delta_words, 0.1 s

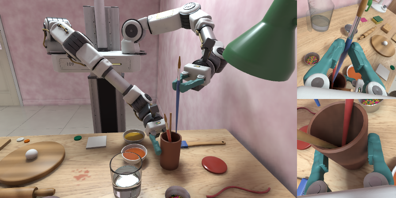R 65 323 445, 45 44 -78, -87 0 -50, 60. L 84 118 420, -70 26 -67, -70 -5 71, 6. Camera 380, 0 35 94, 100 -1 0

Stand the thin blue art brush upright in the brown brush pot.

R right 0 tipaway 0 close 9 L left 1 down 16 near 2 close 2
